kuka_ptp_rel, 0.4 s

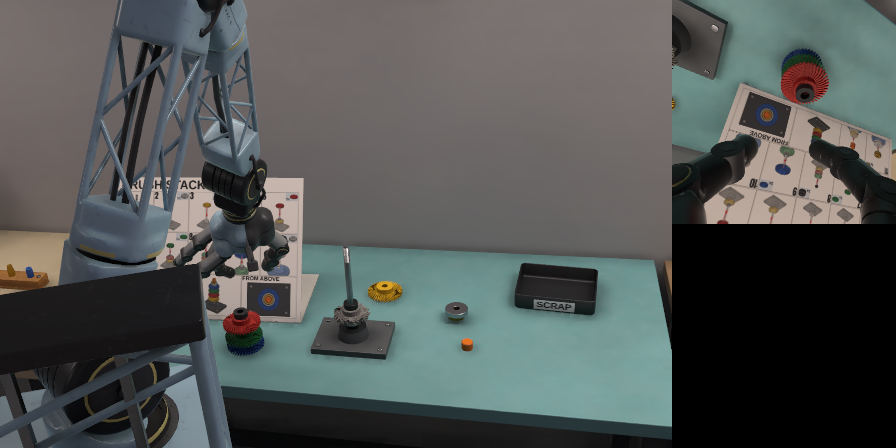R joints 63 21 38 138 9 1 -130, 556 -203 189, 46 0 -89, -2 100 -1, 49, tips 0 -38 176, 30 124 157, 0 35 178, -30 124 157. Torso joints 553. Camera -808 -192 975, 88 -12 -47, -18 -98 -8

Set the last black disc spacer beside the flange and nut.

PTP_REL {A1 13.41, A2 -2.12, A3 6.28, A4 -4.30, A5 4.47, A6 9.41, A7 -10.43}
GRIP(40.4)
SET_thumb({thumb_x 0.0, thumb_y 4.8, thumb_z -0.2})
SET_index({index_x 0.0, index_y 1.0, index_z 0.0})
SET_middle({middle_x 0.0, middle_y -4.4, middle_z -0.1})
SET_ring({ring_x 0.0, ring_y 1.7, ring_z -0.8})
